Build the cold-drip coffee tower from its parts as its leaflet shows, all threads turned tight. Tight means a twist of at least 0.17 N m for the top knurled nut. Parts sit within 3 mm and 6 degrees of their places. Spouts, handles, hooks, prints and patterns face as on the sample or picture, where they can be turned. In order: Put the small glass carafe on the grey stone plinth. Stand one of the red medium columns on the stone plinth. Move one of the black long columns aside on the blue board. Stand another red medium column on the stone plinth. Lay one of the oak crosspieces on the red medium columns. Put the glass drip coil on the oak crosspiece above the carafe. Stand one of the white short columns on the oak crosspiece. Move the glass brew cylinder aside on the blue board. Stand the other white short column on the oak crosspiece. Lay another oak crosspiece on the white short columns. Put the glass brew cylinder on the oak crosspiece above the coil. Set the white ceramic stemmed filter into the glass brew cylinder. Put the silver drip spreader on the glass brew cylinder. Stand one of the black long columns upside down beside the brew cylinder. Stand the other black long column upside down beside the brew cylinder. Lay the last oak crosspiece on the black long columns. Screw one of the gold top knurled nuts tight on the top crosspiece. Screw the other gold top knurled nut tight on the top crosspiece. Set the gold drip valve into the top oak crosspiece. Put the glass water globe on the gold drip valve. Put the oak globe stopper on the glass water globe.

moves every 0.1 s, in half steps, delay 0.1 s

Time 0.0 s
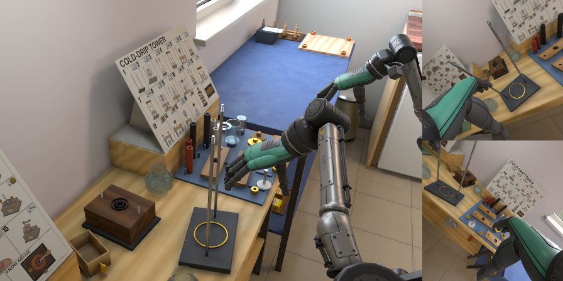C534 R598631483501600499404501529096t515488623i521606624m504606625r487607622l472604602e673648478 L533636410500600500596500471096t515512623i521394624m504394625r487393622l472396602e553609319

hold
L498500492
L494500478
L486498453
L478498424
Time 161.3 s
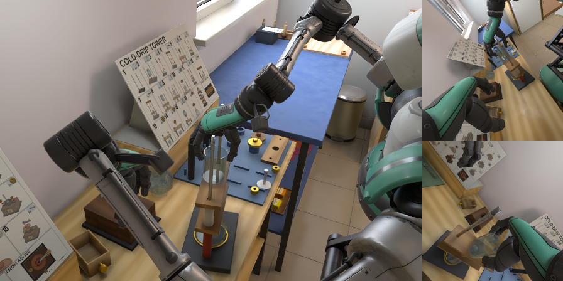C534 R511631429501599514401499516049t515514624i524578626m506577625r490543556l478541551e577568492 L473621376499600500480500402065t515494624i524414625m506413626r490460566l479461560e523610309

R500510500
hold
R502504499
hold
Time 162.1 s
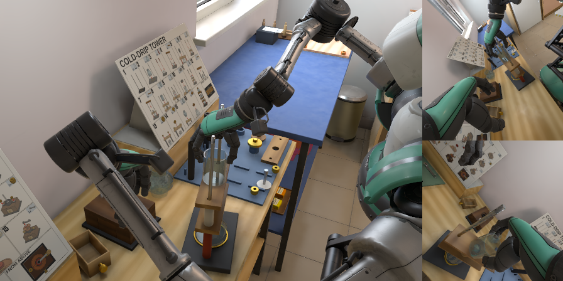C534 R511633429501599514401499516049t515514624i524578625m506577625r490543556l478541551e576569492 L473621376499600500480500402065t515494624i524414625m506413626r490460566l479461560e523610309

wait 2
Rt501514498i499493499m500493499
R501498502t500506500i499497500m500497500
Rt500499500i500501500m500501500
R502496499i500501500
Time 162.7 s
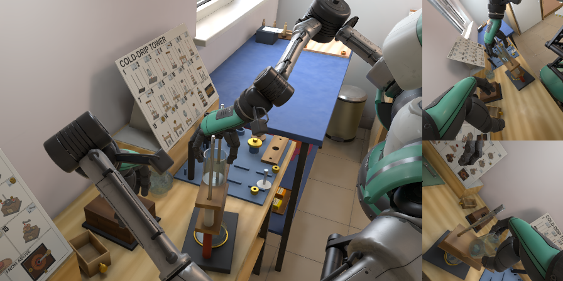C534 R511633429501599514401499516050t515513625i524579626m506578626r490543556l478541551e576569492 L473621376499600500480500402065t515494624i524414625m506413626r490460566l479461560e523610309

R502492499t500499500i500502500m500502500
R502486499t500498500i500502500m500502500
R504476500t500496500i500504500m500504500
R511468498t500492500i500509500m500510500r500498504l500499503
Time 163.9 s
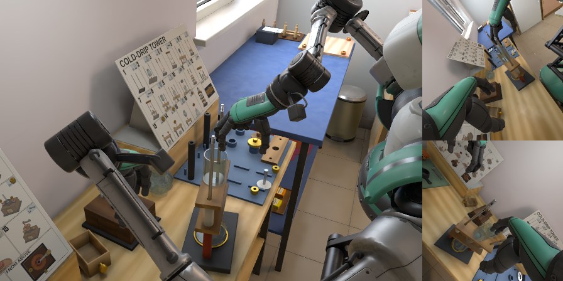C534 R526623427501599514401499516072t515503625i524590626m506590626r490541565l478539558e582563495 L473621376499600500480500402065t515494624i524414625m506413626r490460566l479461560e524610309

Rr500499501l501500501
hold
hold
Rt500498500i499503500m500495499
Rt499494500i496508500m499477490
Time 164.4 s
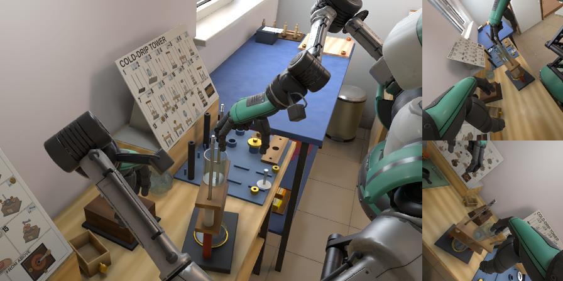C534 R526623427501599514401499516072t515503625i524590626m506590626r490540566l479539559e582563495 L473621376499600500480500402065t515494624i524414625m506413626r490460566l479461560e523610309

Rt500489499i494512499m499462473
Rt500488499i493511498m500463460
R503498501t500491498i496507498m500480462
Rt500495499m500493481
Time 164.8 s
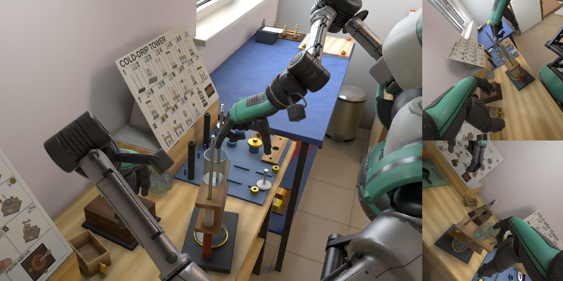C534 R526623427501599514401499516070t515490624i517604624m505547590r490540566l479539559e582563495 L473621376499600500480500402065t515494624i524414625m506413626r490460566l479461560e523610309

Ri499501500m501499492
R500500500m500499496
hold
Rt500503501i499497501
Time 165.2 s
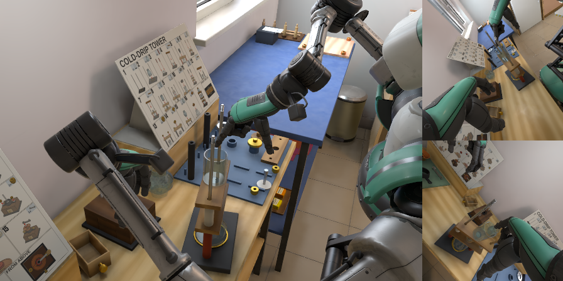C534 R526623427501599514401499516072t515488623i516605624m506544576r490540566l479539559e582563495 L473621376499600500480500402065t515494624i524414625m506413626r490460566l479461560e524610309

R504500502500504500500t500509501i499493501
R509502506500508500500t500512501i500488501
R515506512500516500500t500512500i500488500
R523508518500526500500t500512500i500488500
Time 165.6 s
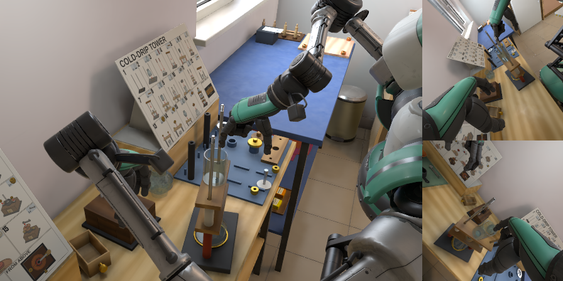C534 R527624428502599514402499520056t515498624i515594625m506543575r490540566l479539559e582563495 L473621376499600500480500402065t515494624i524414625m506413626r490460566l479461560e524610309

R530512526500534500500t500513500i500487500
R532516532500538500500t500515500i500487500
R530526540499540498500t500513500i500488500
R527538551499540498500t500510500i500489500e508506514
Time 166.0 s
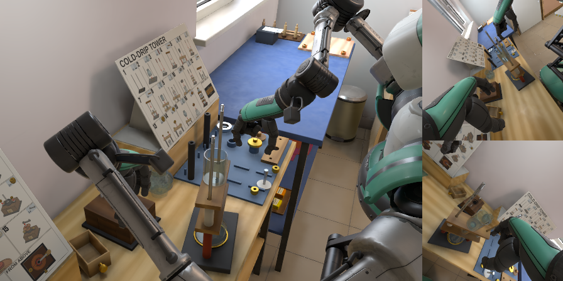C534 R533626433505599513410499543031t515515624i515578625m506543575r490540566l479539559e583562495 L473621376499600500480500402065t515494624i524414625m506413626r490460566l479461560e523610309

R523554566500540500500t500508500i500495500e511514521
R517564577500540500500t500501500i500495500e513524528
R517572584501540497500t500503500e514532534
R516576586501540497500i500496499e515536535
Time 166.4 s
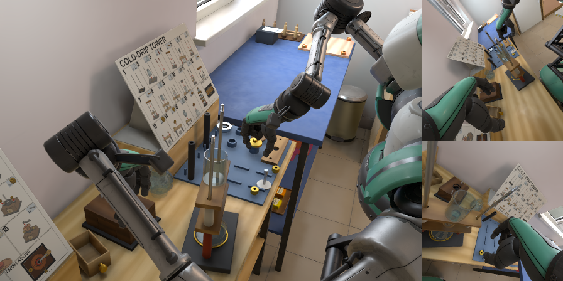C534 R538638447508599510426499567020t515522624i515570625m506543574r490540566l479539559e585565500 L473621376499600500480500402065t515494624i524414625m506413626r490460566l479461560e524610309

R516578586500540500500t501508498i501492498m500500498r500501498l500500498e517538534
R516578586500540500500t500501500i500499500m501500500r500501500l500499500
R516578586500540500500t500504499i500496499m500500499r500500499l500500499
R518576585502538499500t499497501i499504501m500500501r500500501l500500501
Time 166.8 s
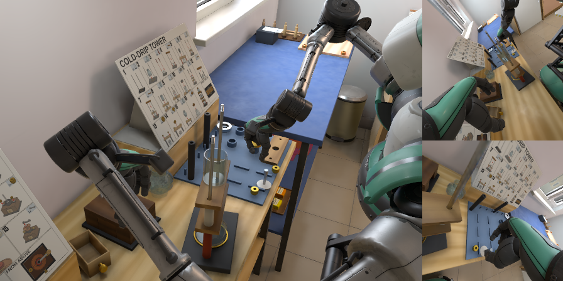C534 R541654465511599507448500586013t515527624i516566625m506543573r490541565l479539559e589573507 L473621376499600500480500402065t515494624i524414625m506413626r490460566l479461560e523610309

R527574580502532499500i499503501e525538529
R536570572501528502500t500498501e531532528
R542562556501518502500e534534528
R545558538500510500500e536550527
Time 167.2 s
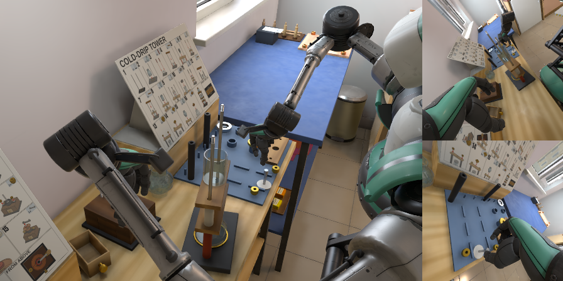C534 R547669481512599504469500595016t515525625i515569626m506543574r490540566l479539559e595581513 L473621376499600500480500402065t515494624i524414625m506413626r490460566l479461560e524610309

R531540523e530540521
R519528512
R509516504
R503508501
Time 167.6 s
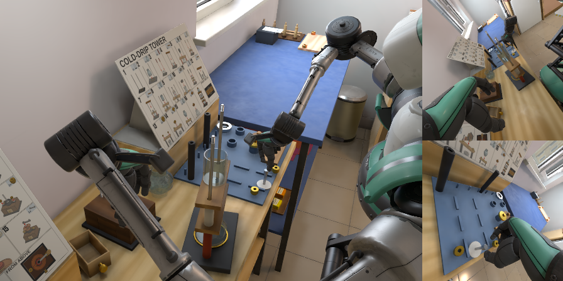C534 R553678485512599504471500596016t515525625i515569626m506543574r490540566l479539559e601589518 L473621376499600500480500402065t515494624i524414625m506413626r490460566l479461560e524610309

hold
R500500500
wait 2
R502502499
R502508499e501516502
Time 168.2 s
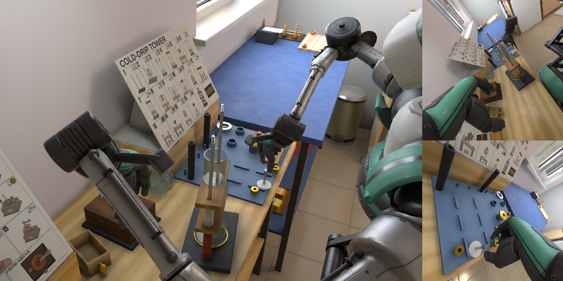C534 R553678485512599504471500596016t515525625i515569626m506543574r490540566l479539559e601590518 L473621376499600500480500402065t515494624i524414625m506413626r490460566l479461560e524610309

R503518501e502524503
R501522502e502526503
R501518502
R500510500
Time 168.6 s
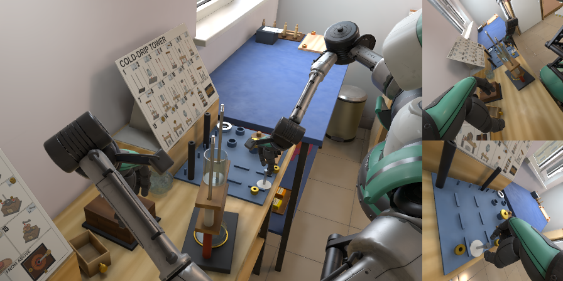C534 R553681485513599504471500596016t515525625i515569626m506543574r490540566l479539559e601594518 L473621376499600500480500402065t515494624i524414625m506413626r490460566l479461560e523610309

R500504500
hold
R500500500
hold
Rt500504500i500496500
Rt500507500i500494500
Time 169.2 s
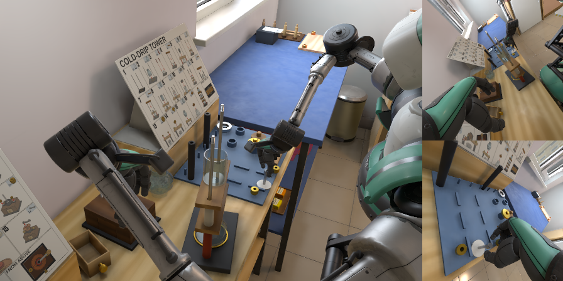C534 R553683485512599504471500596016t515525625i515569626m506543574r490540566l479539559e601595518 L473621376499600500480500402065t515494624i524414625m506413626r490460566l479461560e524610309

R500502500i500494500
Rt500505500i501494500
R500502500t500505500i501494500
Rt500505500i501494500
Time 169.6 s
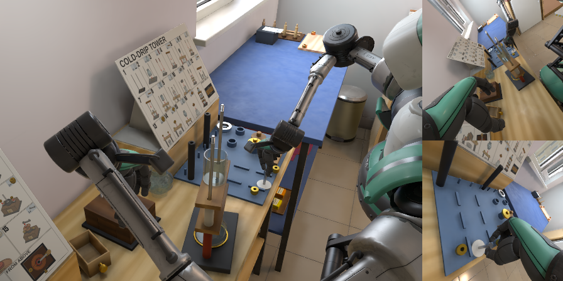C534 R553683485512599504471500596006t515532625i515562626m506543574r490540566l479539559e600595518 L473621376499600500480500402065t515494624i524414625m506413626r490460566l479461560e524610309

Rt500501500i501494500
Rt500505498i500495498
Rt501509497i501492497m500500497r500500497l500500498
Rt501511496i501492496l501500497
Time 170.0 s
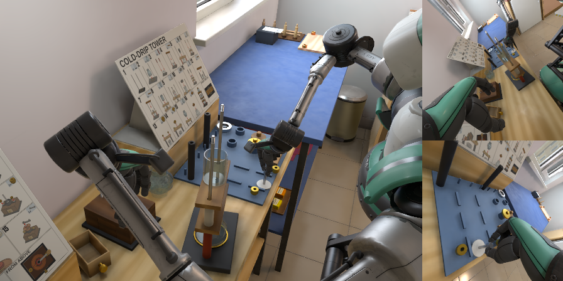C534 R553683485512599504471500596003t515533625i516558626m506543574r490540566l479539559e600595518 L473621376499600500480500402065t515494624i524414625m506413626r490460566l479461560e524610309

Rt501511497i502491497m500500497r500500497
Rm500500497r500500497l501501497
R502496499i501490497m500500497r500500497
R500488500m500500497r500500497l500500498
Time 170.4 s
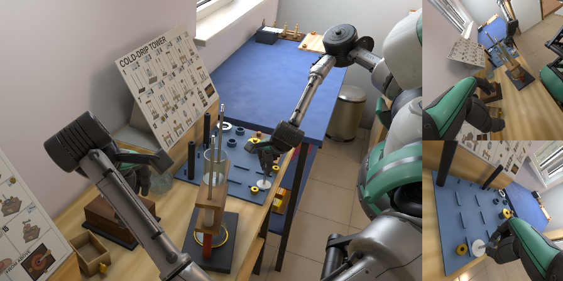C534 R553683485512599504471500596002t515535624i516559626m506543570r490540562l479539556e600595518 L473621376499600500480500402065t515494624i524414625m506413626r490460566l479461560e524610309

R495474496500496500500t501509497m500500497r500500497l500500498
R489460490500492500500
R477442479500484500500m500500497r500501498l500501498
R468428468500476500500e493464493
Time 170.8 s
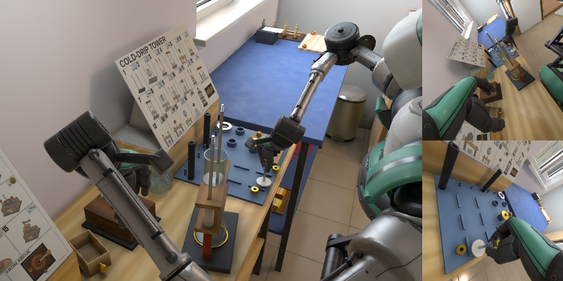C534 R552679484512599504468500595002t515535624i516559626m506544567r490540559l479540553e601593518 L473621376499600500480500402065t515494624i524414625m506413626r490460566l479461560e524610309

R458416460500468500500m500500497r500501498l500501498e488454489
R452412454500464500500e485452483
R453414451500462500500e484460482
R454410449500462500500m500501499r499502499l500501500e486458481
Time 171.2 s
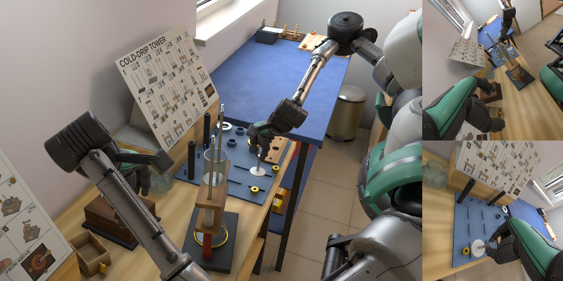C534 R544663477511599507449500586002t515534624i516558626m506544564r490541557l478541551e599585516 L473621376499600500480500402065t515494624i524414625m506413626r490460566l479461560e524610309

R461414442500462500500e486458481
R469416435500462500500e485460479
R473414430500462500500e483462477
R478418427499462498500e485460476
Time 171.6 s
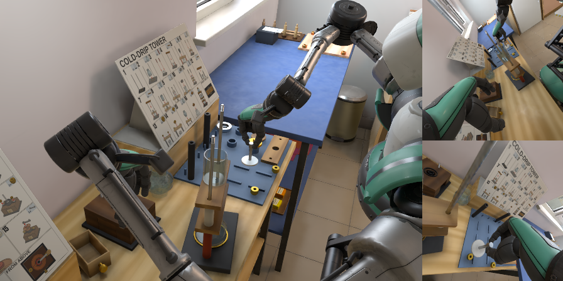C534 R536645465509599510428500569002t515535624i516558626m506545563r490543556l478542551e596576512 L473621376499600500480500402065t515494624i524414625m506413626r490460566l479461560e524610309

R481420425497460499500e487460472
R481418425498460501500e487464472
R481418425498462501500
R481422425500462500500
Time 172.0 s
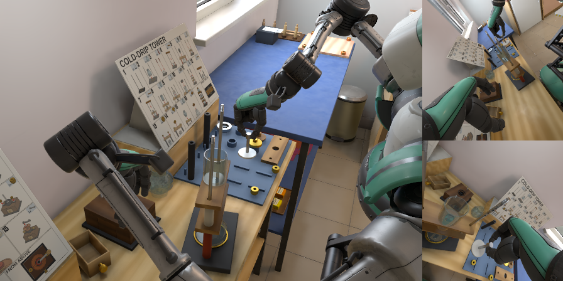C534 R531628450507599512411501546002t515535624i516558626m506545563r490543556l478542551e593568506 L473621376499600500480500402065t515494624i524414625m506413626r490460566l479461560e523610309

R473428427500466500500
R465440432498470501500
R451458444498478501500
R441478459500486500500e464492461
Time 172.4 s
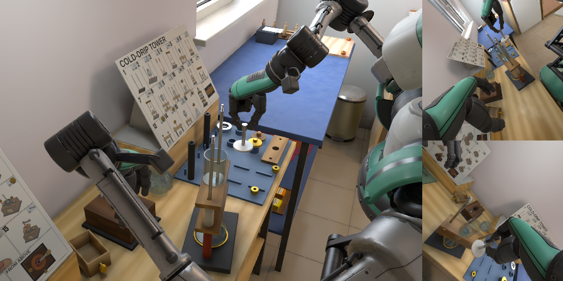C534 R526613435504599513403501523002t515535624i516558626m506545563r490543556l478542551e587563499 L473621376499600500480500402065t515494624i524414625m506413626r490460566l479461560e523611309

R440498476500492500500e468498468
R449510490
R466514498
R479512501
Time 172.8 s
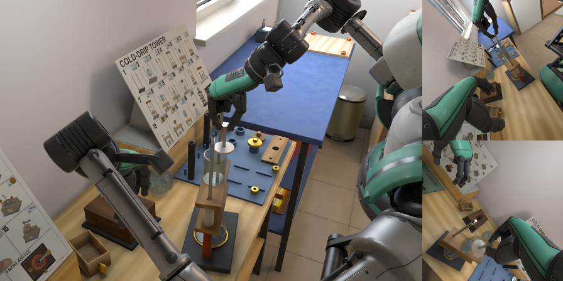C534 R514611428504599514401501516002t515535624i516558626m506545563r490543556l478542551e580563492 L473621376499600500480500402065t515494624i524414625m506413626r490460566l479461560e524610309

hold
R498504501
hold
hold
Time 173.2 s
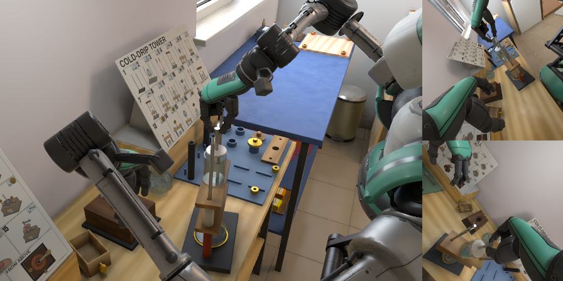C534 R511613428503599513401501516002t515535624i516558626m506545563r490543556l478542551e579564492 L473621376499600500480500402065t515494624i524414625m506413626r490460566l479461560e524610309

hold
R500500500
R500502500499500503500
R502506499
R503510501499500503500
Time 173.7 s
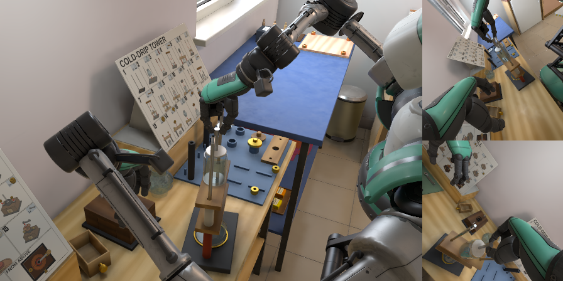C534 R511614428502599513401500516002t515535624i516558626m506545563r490543556l478542551e579564492 L473621376499600500480500402065t515494624i524414625m506413626r490460566l479461560e524610309

R503510501
R501510502501500502500
R500510500
R500512500
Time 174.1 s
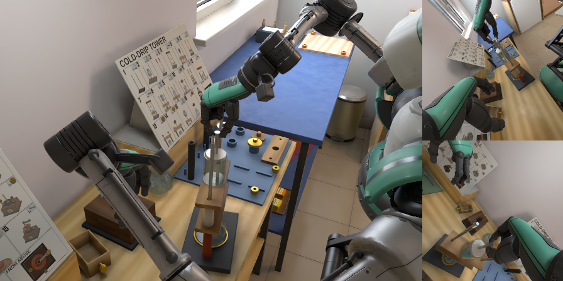C534 R511616429501599513401499516002t515535624i516558626m506545563r490543556l478542551e579565493 L473621376499600500480500402065t515494624i524414625m506413626r490460566l479461560e524610309

R502512499
R502512499
R500510500
R500512500
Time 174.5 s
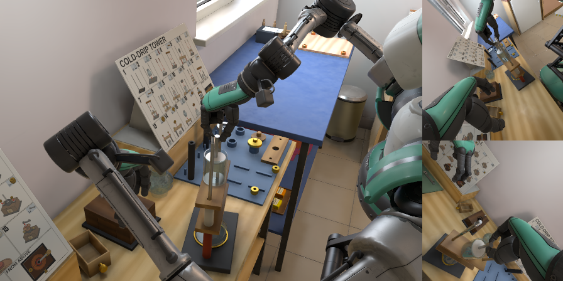C534 R511619428501599513401499516002t515535624i516558626m506545563r490543556l478542551e578566493 L473621376499600500480500402065t515494624i524414625m506413626r490460566l479461560e524610309

R500512500
R502510499t500509498
R502510499
R500510500
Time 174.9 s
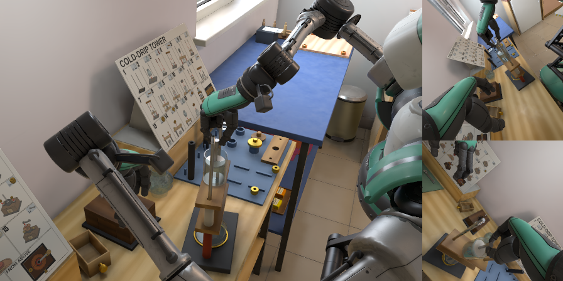C534 R511621428501599513401499516002t515534624i516558626m506545563r490543556l478542551e578567493 L473621376499600500480500402065t515494624i524414625m506413626r490460566l479461560e524610309

R500512500
R501512502
R501512502e502498499
R500510500
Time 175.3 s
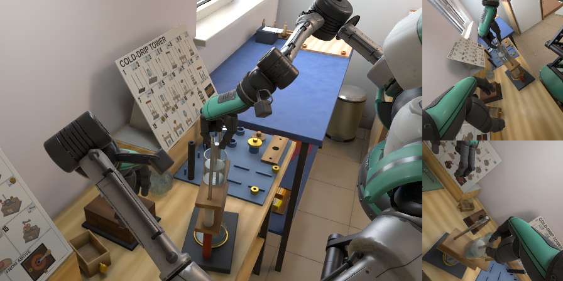C534 R511623428501599513401499516002t515534625i516558626m506545563r490543556l478542551e577568493 L473621376499600500480500402065t515494624i524414625m506413626r490460566l479461560e524610309

R502510499
R502508499
R500510500
R500512500
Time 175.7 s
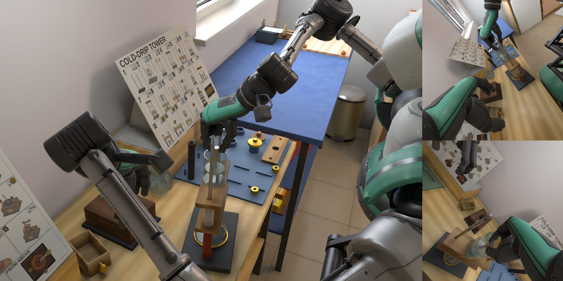C534 R511626428501599513401499516002t515534625i516558626m506545563r490543556l478542551e577568493 L473621376499600500480500402065t515494624i524414625m506413626r490460566l479461560e523611309

R500512500
R500512500
R500512500
R503512501
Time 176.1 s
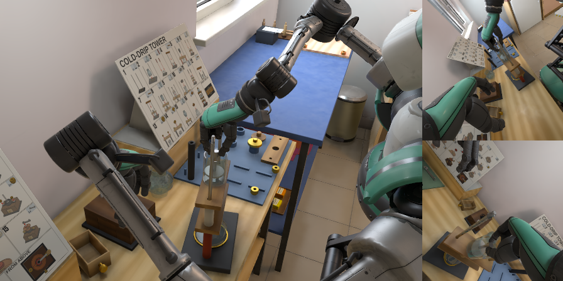C534 R511628428501599513401499516002t515534625i516558626m506545563r490543556l478542551e577569493 L473621376499600500480500402065t515494624i524414625m506413626r490460566l479461560e523611309

R503510501
R500506500
R500504500
hold
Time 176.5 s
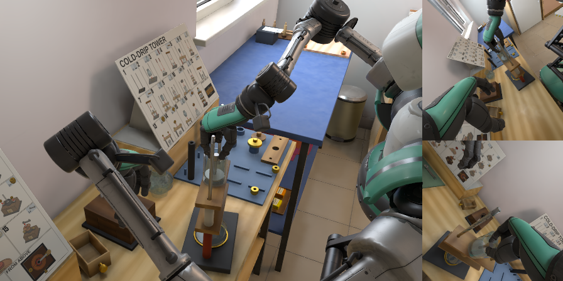C534 R511631429501599513401499516002t515534625i516558626m506545563r490543556l478542551e576570493 L473621376499600500480500402065t515494624i524414625m506413626r490460566l479461560e523611309

hold
Rt501509497
R500498500t501504499i501496499
Rt500499500i500501500
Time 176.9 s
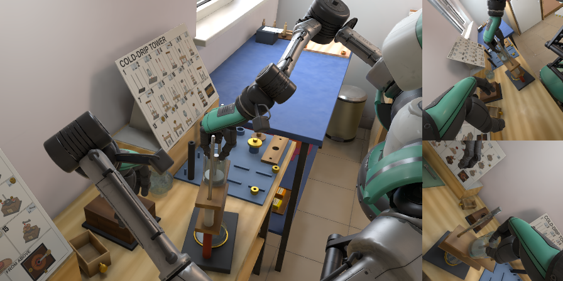C534 R511631429501599513401499516002t515534625i516558626m506545563r490543556l478542551e576570493 L473621376499600500480500402065t515494624i524414625m506413626r490460566l479461560e523611309

R500496500
Rt500498500i500501500
R500492500t500498500i500502500
R502488499t500497500i499503500
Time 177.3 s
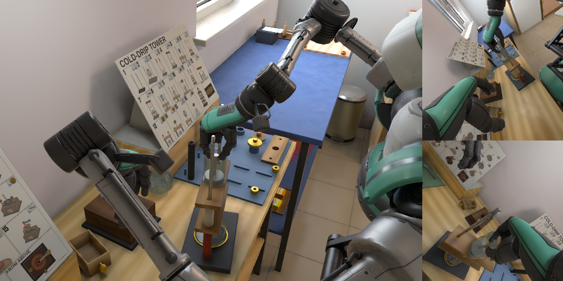C534 R511631429501599513401499516005t515532625i516560626m506545563r490543556l478542551e576570493 L473621376499600500480500402065t515494624i524414625m506413626r490460566l479461560e523611309

R509480499m500500502r500499501l500499501
R518474498t500499500r500499502l500500503
R536474494
R553476490m500500502r500500502l500500502e519480507
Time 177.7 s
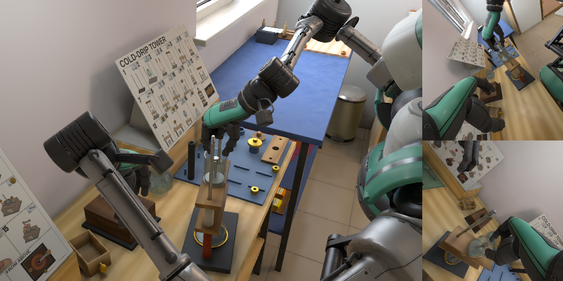C534 R513627428501599513401498516009t515530625i515563626m506545564r490542557l478542552e577568494 L473621376499600500480500402065t515494624i524414625m506413626r490460566l479461560e523611309

R560482491t500501500m500497505l501498503e520478506
R554488492m500499507r501497504
R535496495m500500506r500497504
R517498497r500498504l500500502
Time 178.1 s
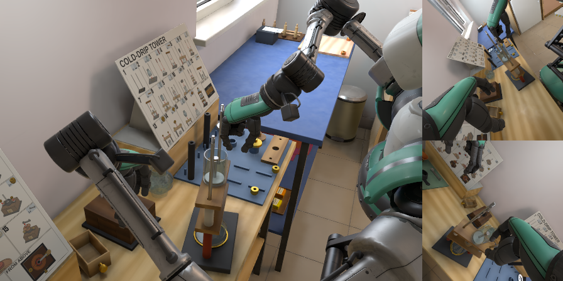C534 R524623427500599514401498516007t515531625i515563626m507542569r490541560l478540556e581565495 L473621376499600500480500402065t515494624i524414625m506413626r490460566l479461560e523610309

Rm500500502l500500502
Rm500500502r500500502
Rl500500501
Rr500501501
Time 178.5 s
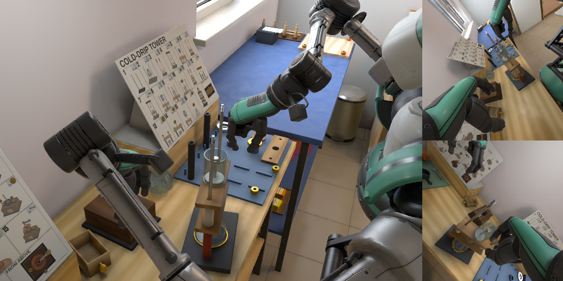C534 R526623426501599513401498516008t515531625i515563626m507543574r490539564l478540558e582564495 L473621376499600500480500402065t515494624i524414625m506413626r490460566l479461560e523610309

R503498501t500499499i500501499r500501501l501500501
R505496508500504500500t500493499i500506499r500501501
R510494520500508500500t500488500i500512500
R518490540498516501500t501484500i500516500r500500501l500499501
R528486560497526502500t501482500i500517500
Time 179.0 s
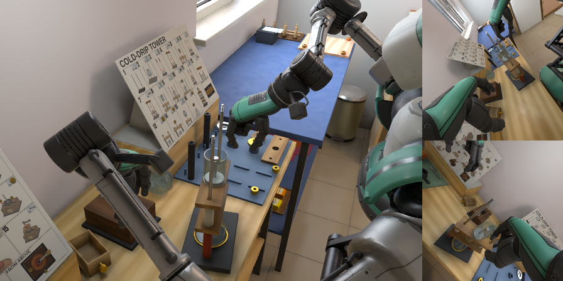C534 R527622428501599514402498519017t515525624i515569625m507543574r490540566l479540559e583564496 L473621376499600500480500402065t515494624i524414625m506413626r490460566l479461560e523610309

R534486580497532502500t500484500i500515500e555498543
R532490593497536502500e562504546
R524500603498538501500e563514548
R517512607498540501500e559524546
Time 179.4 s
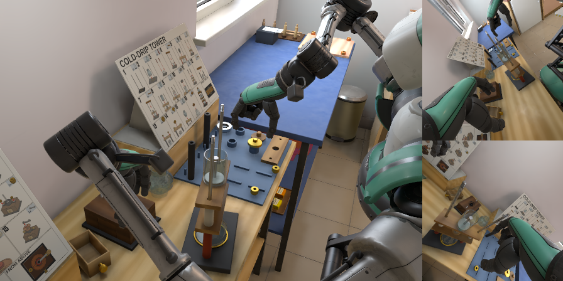C534 R533620443502599510408497539046t515505624i515589626m507543574r490540566l479539560e593565505 L473621376499600500480500402065t515494624i524414625m506413626r490460566l479461560e524610309

R511524611498540501500e557530542
R506530614497538502500e558536539
R505532613497538502500
R505532613499538503500
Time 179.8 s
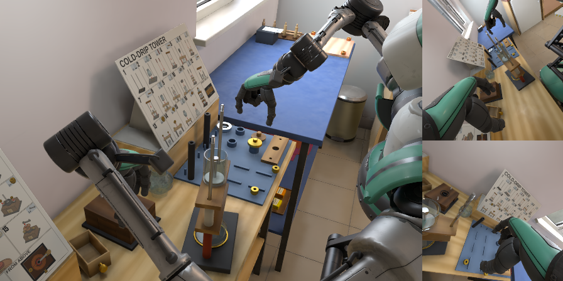C534 R536624466503600507422498563048t515504624i515590625m507543574r490540566l479539560e606571515 L473621376499600500480500402065t515494624i524414625m506413626r490460566l479461560e524610309

R502534612499536503500
R499538612498534501500
R496544606498530501500e537530514
R493552601499526503500e531528511
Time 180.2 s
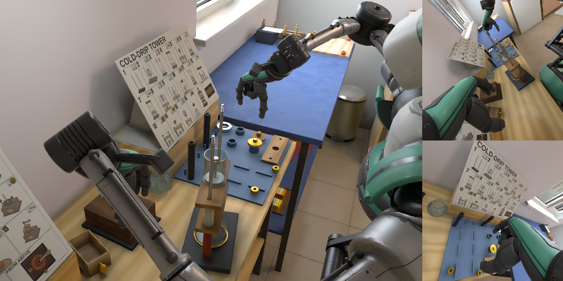C534 R536631488503600504441498581048t515504624i515590625m507543574r490540566l479539560e616580520 L473621376499600500480500402065t515494624i524414625m506413626r490460566l479461560e524610309

R489558599501522502500e520528509
R487564596501518502500e511530507
R486568594501516502500e506528506
R483568593499516503500e500524504
